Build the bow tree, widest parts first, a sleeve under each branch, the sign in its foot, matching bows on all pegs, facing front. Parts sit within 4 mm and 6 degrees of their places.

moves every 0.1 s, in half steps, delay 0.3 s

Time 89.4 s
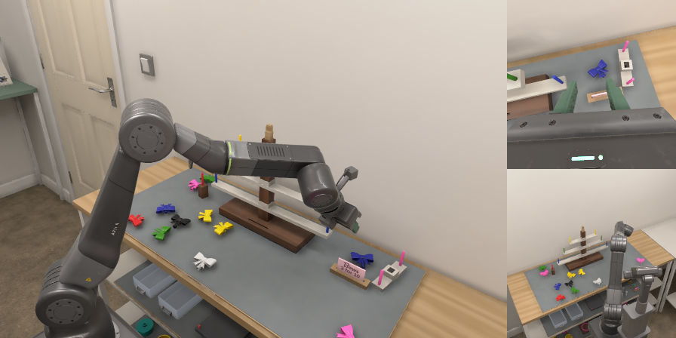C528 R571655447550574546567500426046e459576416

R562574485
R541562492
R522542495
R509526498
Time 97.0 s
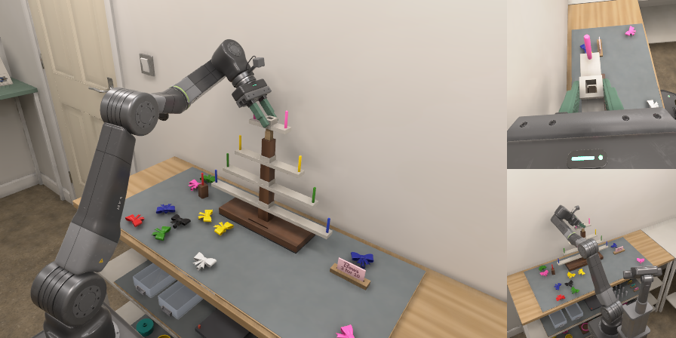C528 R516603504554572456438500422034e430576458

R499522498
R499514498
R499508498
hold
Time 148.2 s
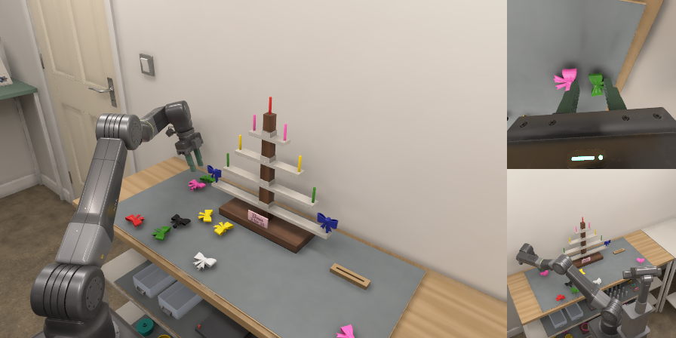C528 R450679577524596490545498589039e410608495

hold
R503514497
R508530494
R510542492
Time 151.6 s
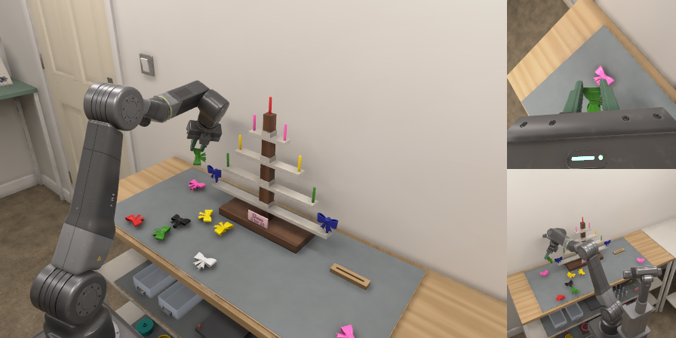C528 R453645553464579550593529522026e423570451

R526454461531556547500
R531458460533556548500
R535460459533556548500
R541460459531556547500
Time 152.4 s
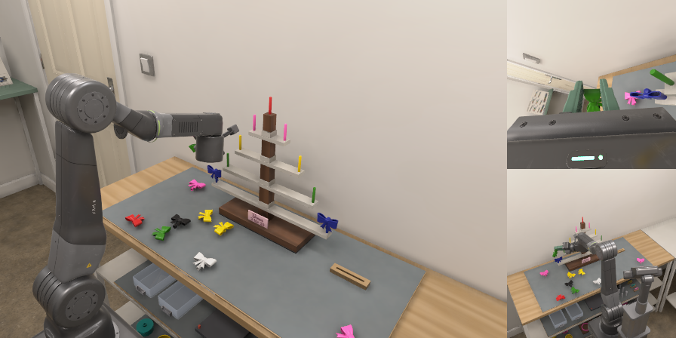C528 R467627537493522597550585484026e417560423

R564488467527548540500
R558504473522540535500
R548520483518530525500
R533528492513520516500
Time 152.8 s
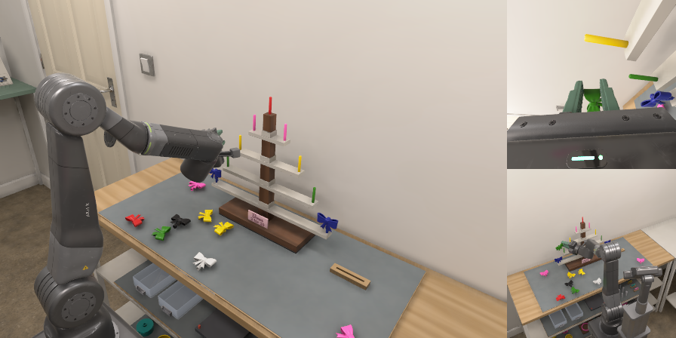C528 R480623529527504596514599492026e416559419

R517526496506510508500
R505518497
hold
hold
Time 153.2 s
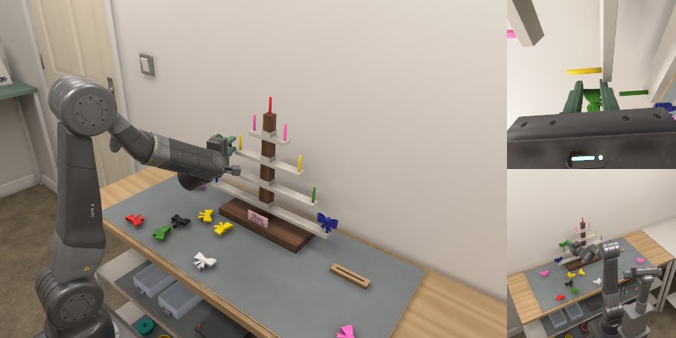C528 R488628526542500591500600499026e420560422

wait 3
R498500501
hold
hold
R498498500
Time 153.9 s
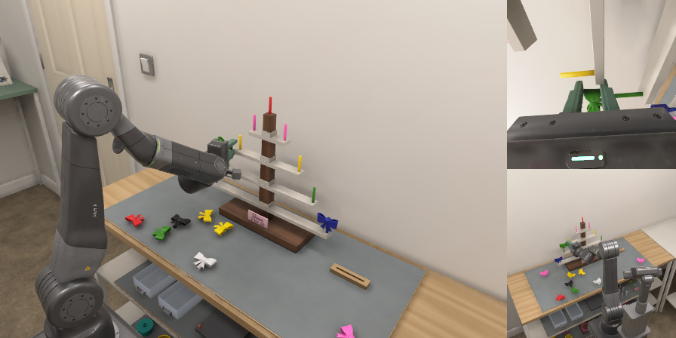C528 R488629526542500591500600500026e422561423

hold
hold
R501498496499498498500
R504498493497498495500
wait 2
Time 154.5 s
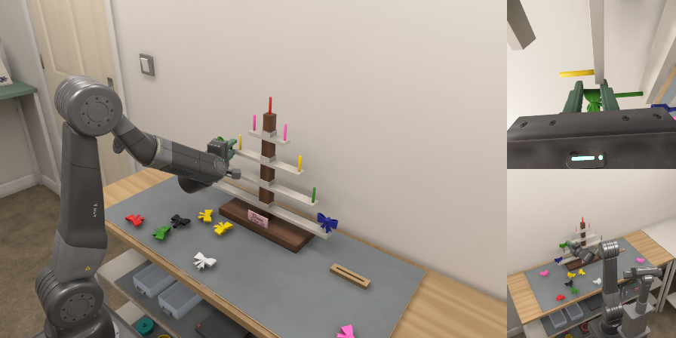C528 R488629527542500591500600500026e422561423

R501498496500500500500
hold
R501500496
R501504496
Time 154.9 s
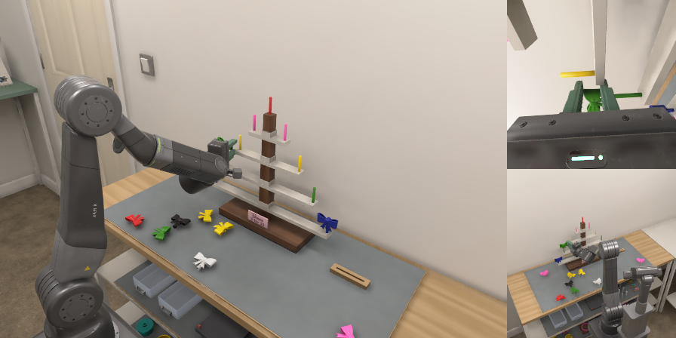C528 R488629526541500591502600499026e422561423

R501506496
R501506496
R500506498
R502508499
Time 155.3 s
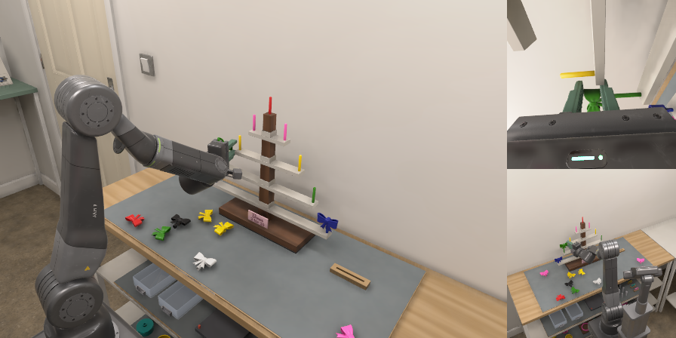C528 R488630526541500591502600499026e423561423

R502510499
R501512496
R500512498
R498510500
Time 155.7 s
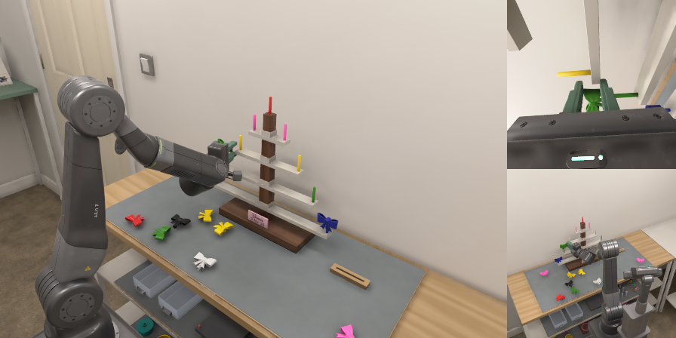C528 R488632526541500591502600499026e424562424

R498510500
R497510497
R497510497
R499510498
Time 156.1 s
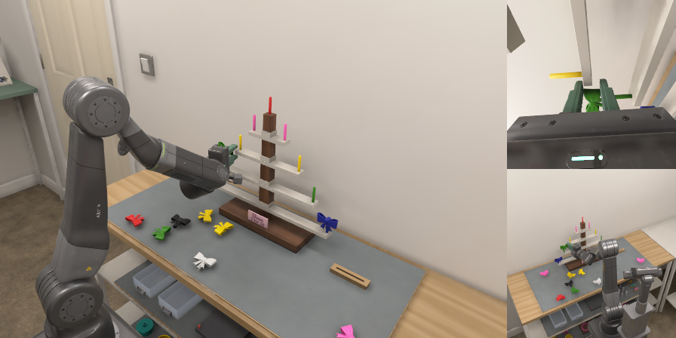C528 R489634526541501591502600499026e426562425

R498512500
R498498500500500500500
hold
hold
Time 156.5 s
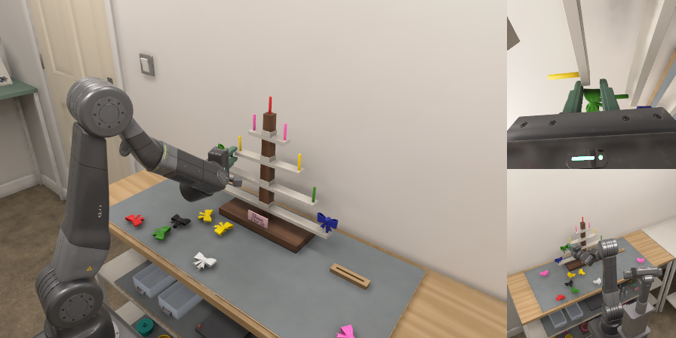C528 R488635525541500591502600499026e427563426

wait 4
R498502500
R498506500
R498510500
R498514500
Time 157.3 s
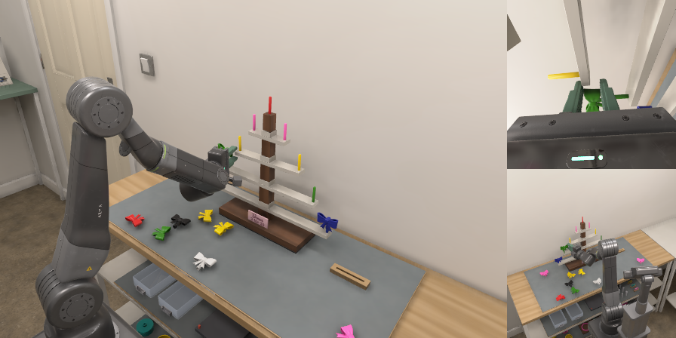C528 R488635525541500591502600499026e426563426

R498516500
R498520500
R500500500500500500500
R498498500498500501500
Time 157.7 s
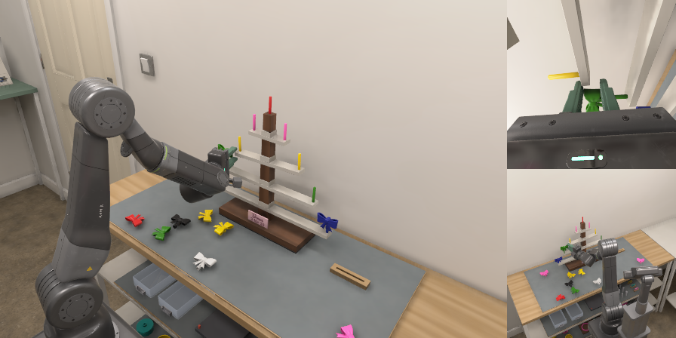C528 R488636525541499591503600500026e428563427

hold
R498504500
hold
hold
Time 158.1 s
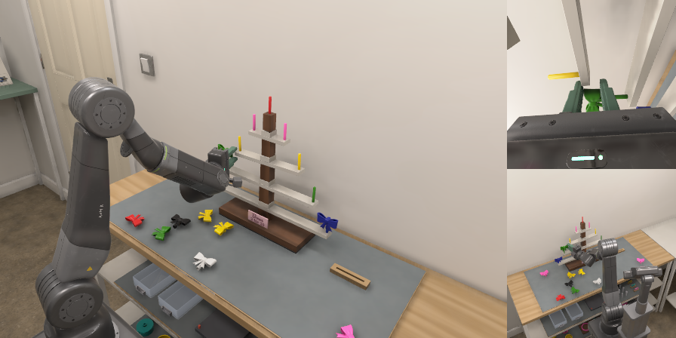C528 R488635525541499591503600500026e427563426

R498502500498500501500
R498490500
R498474500
R498466500
R496466499
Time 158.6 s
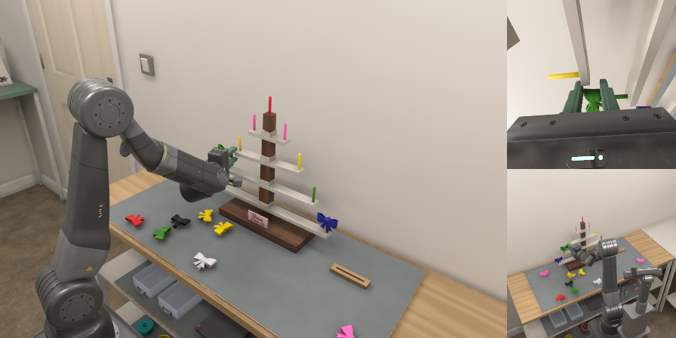C528 R488635525541500591503600499026e427563426

R498480500
hold
hold
hold
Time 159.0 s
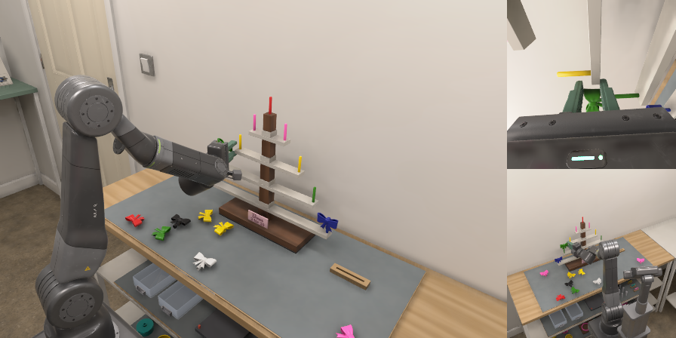C528 R488629525541501591502600498026e422561422

R498498500499500498500
R498500500497500495500
R498502500497500495500
R498506500
R498508500
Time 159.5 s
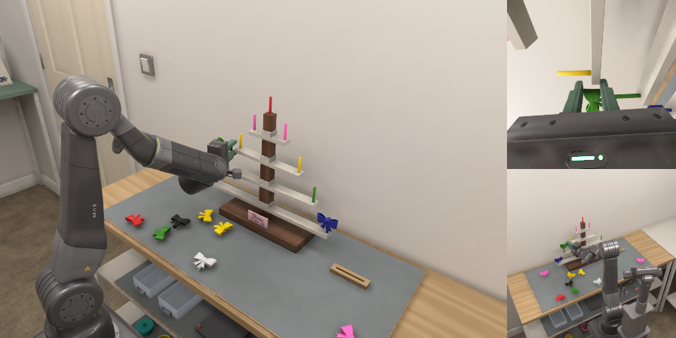C528 R488629525541501591504600497026e422561422

R500508500
R500506498
R499508498
R498510500
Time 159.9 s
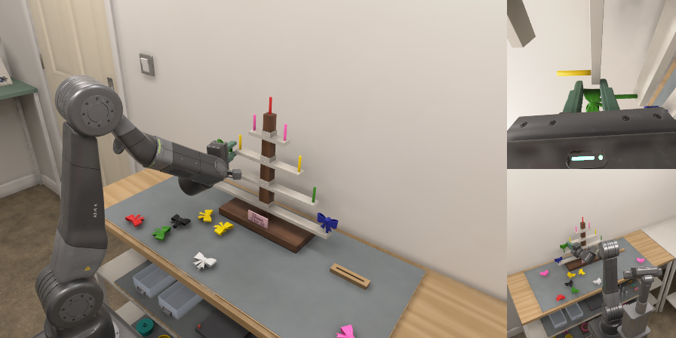C528 R488631526541501591505600497026e423561423

R498510500
R498510500
R499510498
R498510500
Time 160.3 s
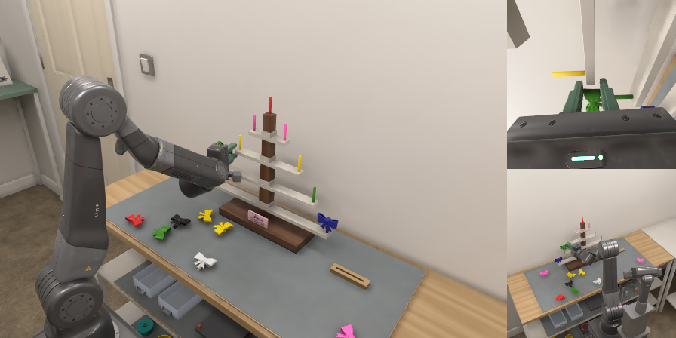C528 R488633526541501591505600497026e424562424

R498510500
R498510500
R499512498
R498512500
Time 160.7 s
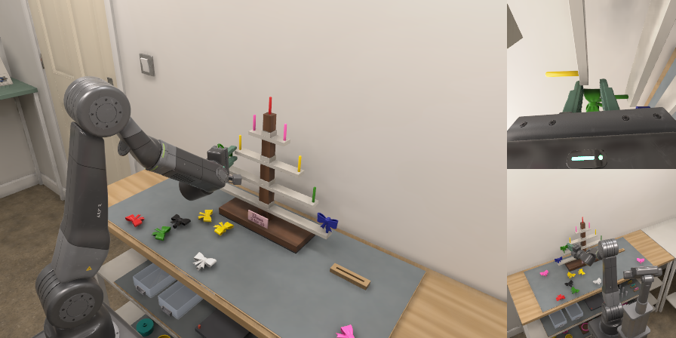C528 R488635526541501591505600497026e426562425

R500510500
R500508500
R499510498
R498508500
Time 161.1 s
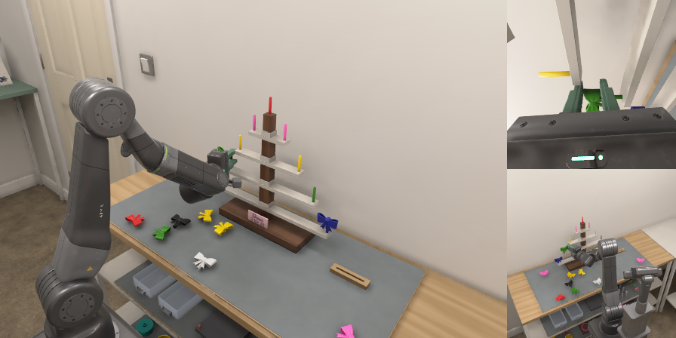C528 R488638525541501591505600497026e428563427

hold
hold
R499498498498500500500
hold
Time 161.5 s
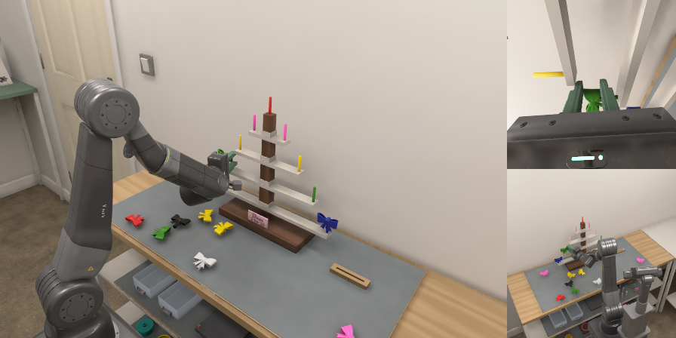C528 R488640526541501591505600497026e429564428

hold
R498500500500500500510
R498500500500500500509
hold
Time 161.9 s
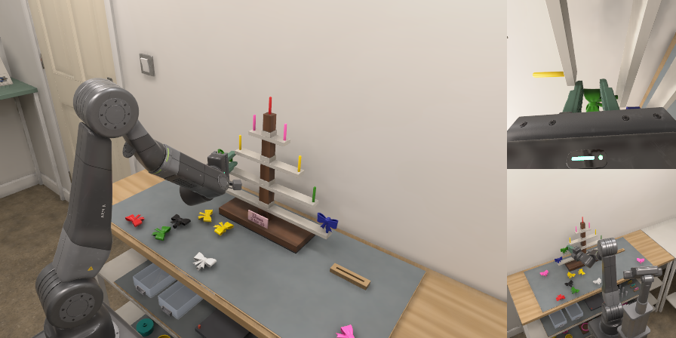C528 R488640525541502591505600496026e429564428

hold
hold
hold
hold
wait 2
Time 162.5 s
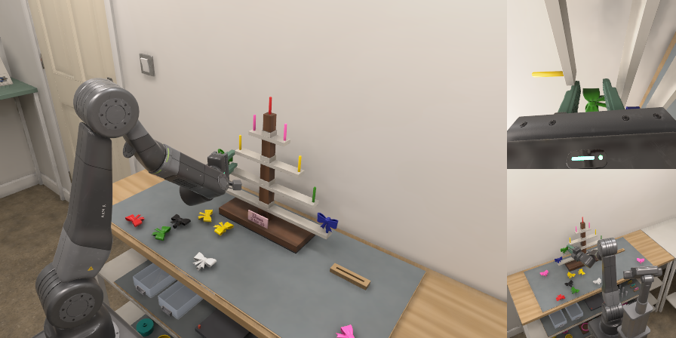C528 R488640525541502591505600496035e429564428

hold
R493498486
R485498469
R472498446500500502500
R464500429497498503500
R457506419487494509500
R452514422480490515500
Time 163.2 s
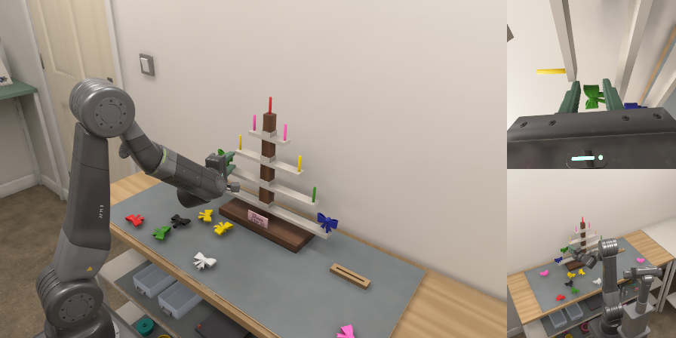C528 R485640519541502591504600496035e426562424

R453520434474486520500
R459524448471486524500
R465524460469486523500
R467524467470486521500
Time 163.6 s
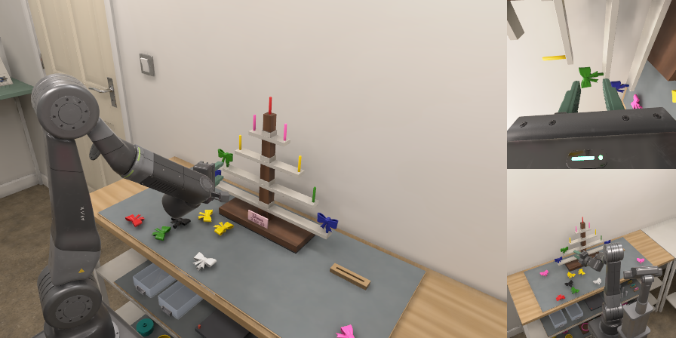C528 R476642503533517593495598483035e412558412

R467528469467486523500
R466532473467486525500
R461536474462484529500
R457544473456480534500
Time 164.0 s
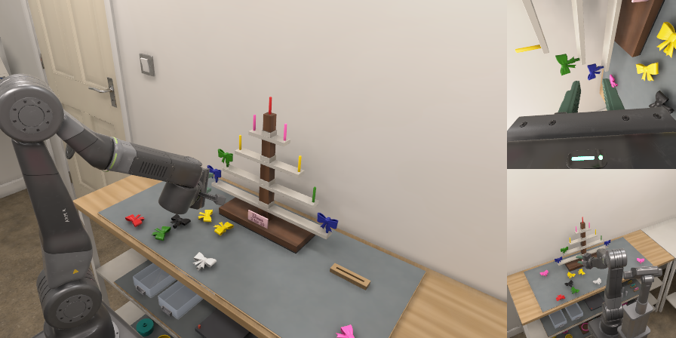C528 R469647496521539590484592464035e403557407

R451552475449476539500
R444560476444474544500
R441562479441472545500
R441562481441472545500
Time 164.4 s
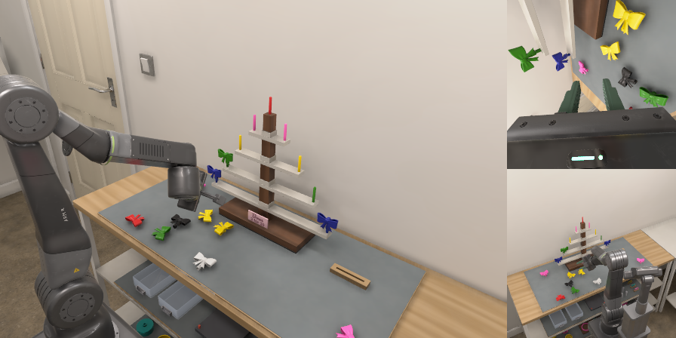C528 R459657490493569572471568433035e403557407

R444560486447474540500
R449554491454478536500
R456548495466484529500
R463542499476488521500
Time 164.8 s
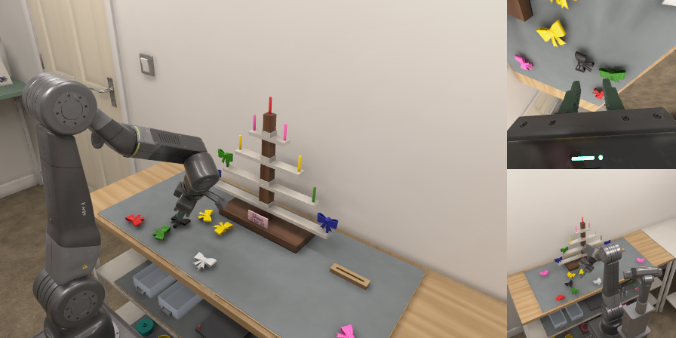C528 R448668486461584539471529409035e412559418

R471530499487492511500
R482520499493496504500
R490510499
hold
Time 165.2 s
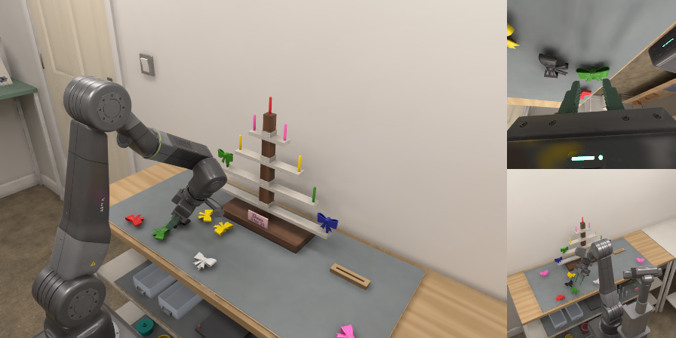C528 R439679486442581513479501402035e423564435

hold
hold
hold
hold
R500498498
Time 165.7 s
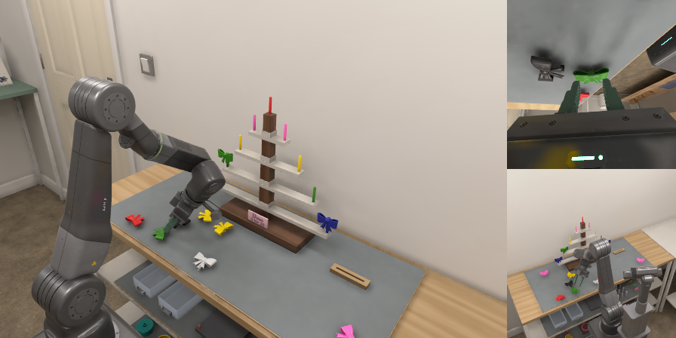C528 R438680486442580512480500402035e424565437

hold
R500500498
R500500498
hold
R500498500500500500537
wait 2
R499500498
hold
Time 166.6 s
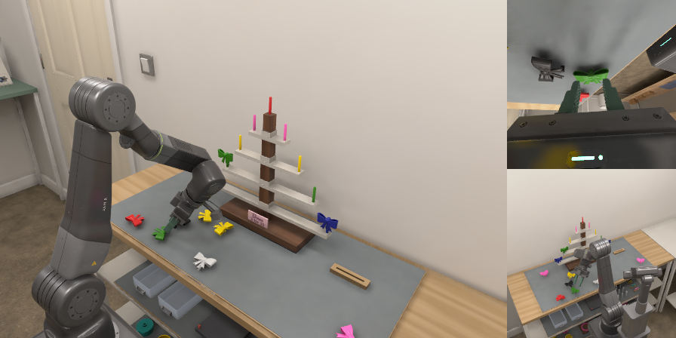C528 R438680486442580512480500402035e424565437

hold
R498500500
R494508500
R487516501
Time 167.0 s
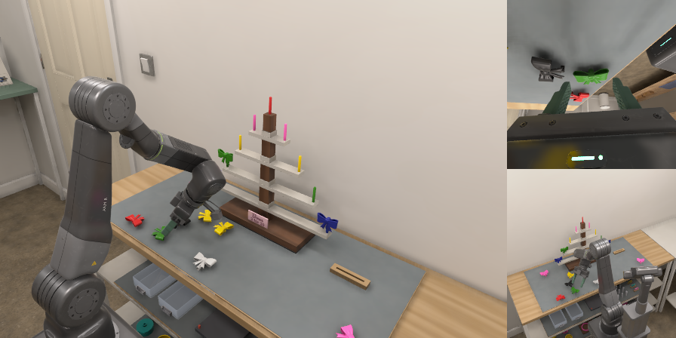C528 R438680486442580512480500402072e424565437

R481522501
R479526503
R479526503
R481524503
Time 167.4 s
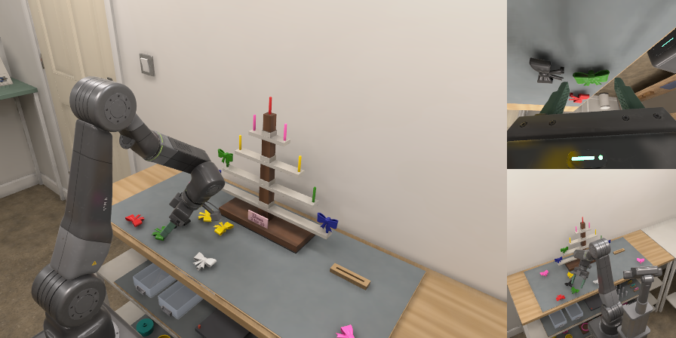C528 R437683486442580512480500402072e424566438

R485518500
R490512499
hold
R498500500
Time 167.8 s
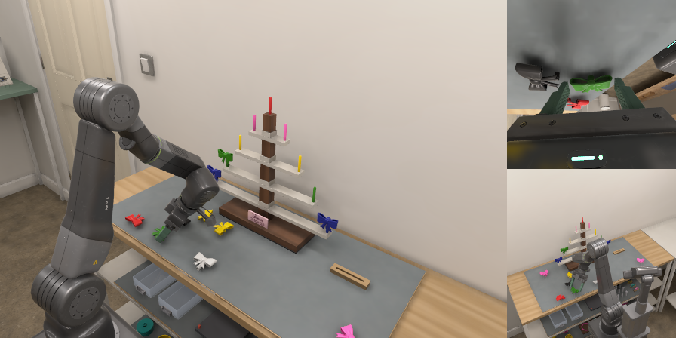C528 R433688487442580512480500402072e424567441

hold
hold
R498500500500500500487
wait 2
R500498498
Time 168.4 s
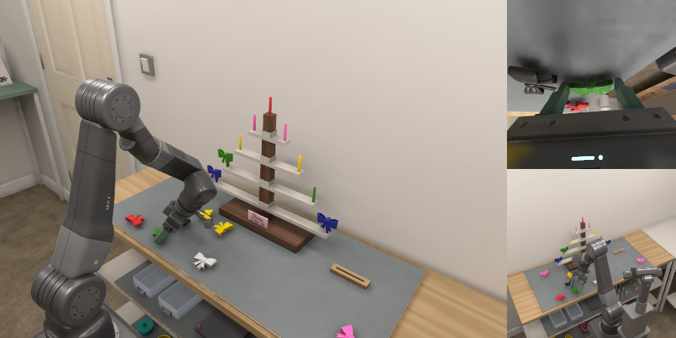C528 R432689487442580512480500402072e425567442

R500496498
R500484500500500500494
R500468498
R509448496503498497500
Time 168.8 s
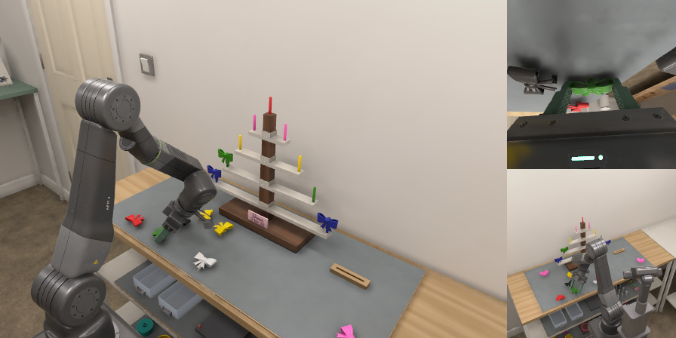C528 R432690487442580512480500402064e425567442

R527434492504496493500
R555424485506490483500
R583420482509484471500
R605422477514478460500
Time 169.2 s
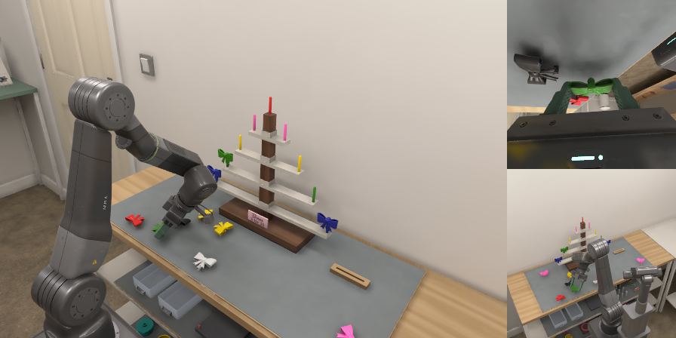C528 R433681487443581512481501402064e420564435

R616428476516474453500
R624432476518472447500
R629434479519470443500
R631436479522468439500
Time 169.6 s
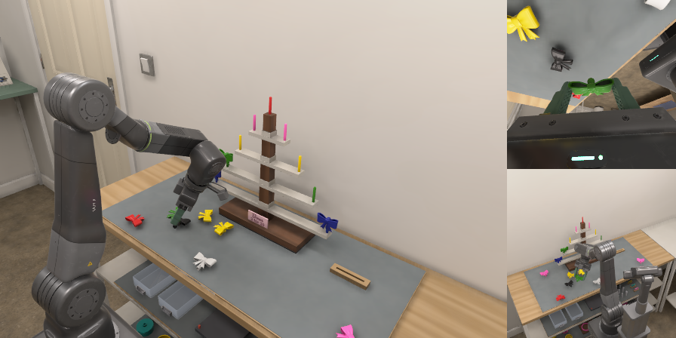C528 R452665483461591513495512401064e415560423

R633436480522466436500
R634438482522466436500
R636438485522466436500
R635440487522468437500
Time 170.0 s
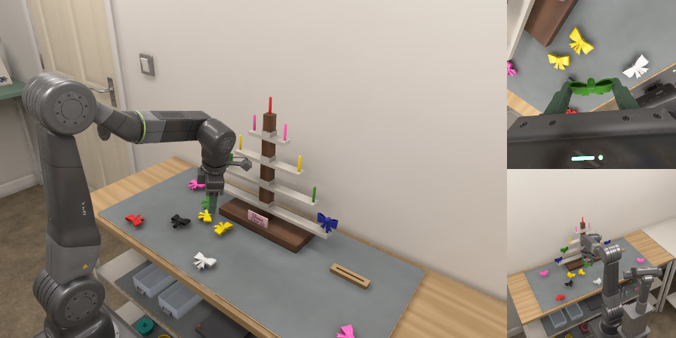C528 R479651478497597523525523406064e410558415

R631442488522470439500
R628448491518472445500
R623456494517474451500
R616466498515478458500
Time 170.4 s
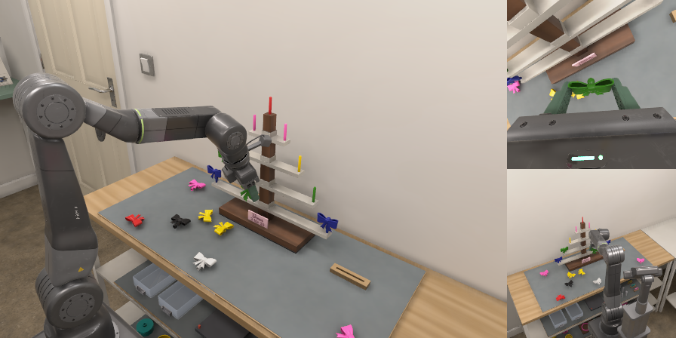C528 R504639475527588539553521418064e410558412

R607476502513484466500
R589490508508488475500
R569504513506492483500
R544510515504496491500
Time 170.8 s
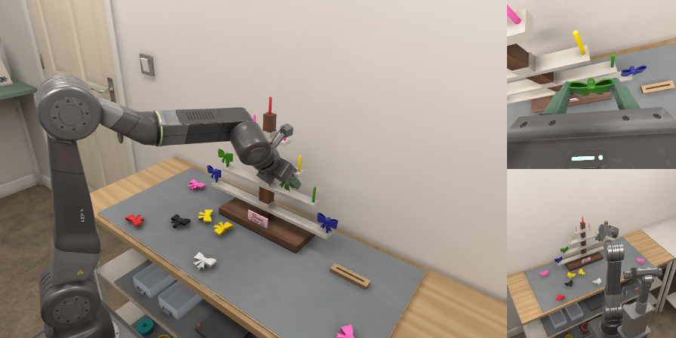C528 R533629474547567558574506433064e422560415

R521510514
R506506508500500498500
hold
hold
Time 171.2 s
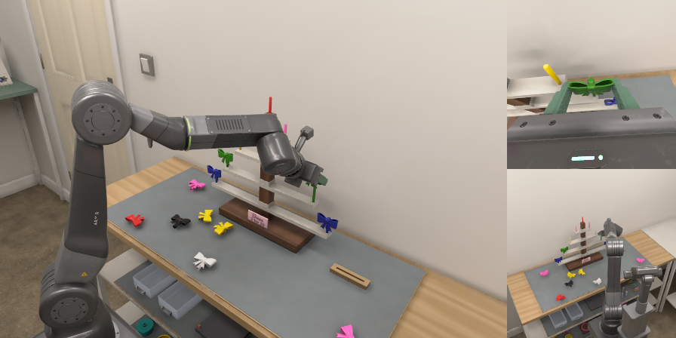C528 R546630477551559563578501437064e432563418

hold
hold
hold
R496498501
hold
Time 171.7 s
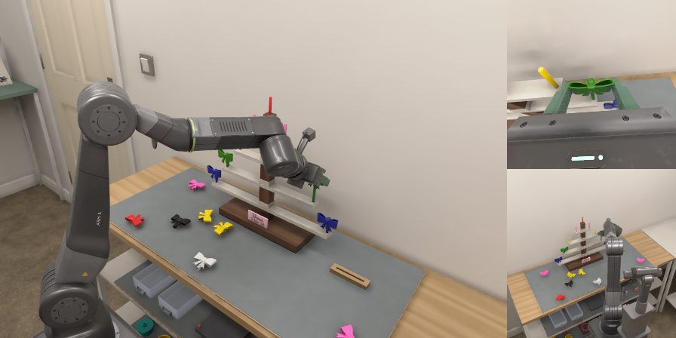C528 R547631477551559563577500437064e432563418

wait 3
R498500500500500498500
R498502500
R498504500500500498500
R498504500
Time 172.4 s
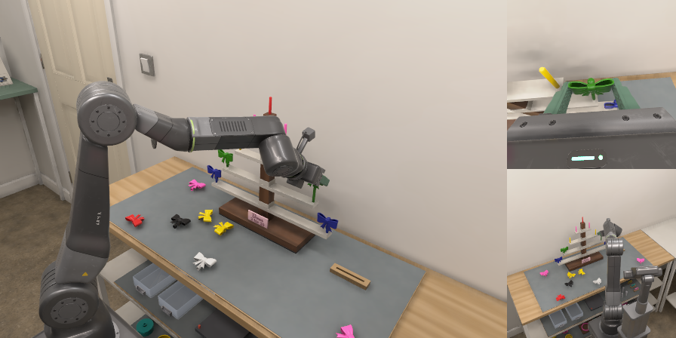C528 R547631478551559563577500437064e432563418

R498504500
R496506499
R496508499
R498508500
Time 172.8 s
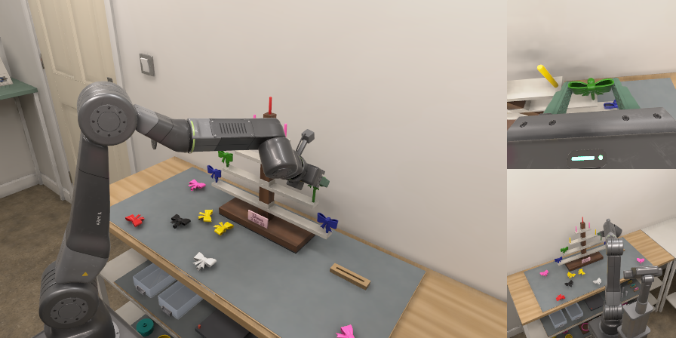C528 R547632478552558563578500437064e432563418

R498510500
R496510499
R496510499
R496508499
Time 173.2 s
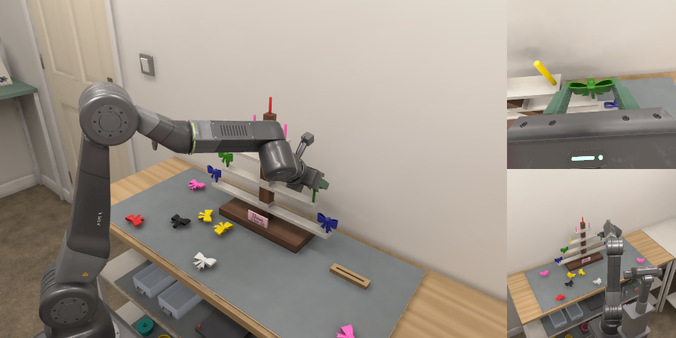C528 R547634478552558563577500437064e433563418

R496508499
R496508499
R499510498
R499510498
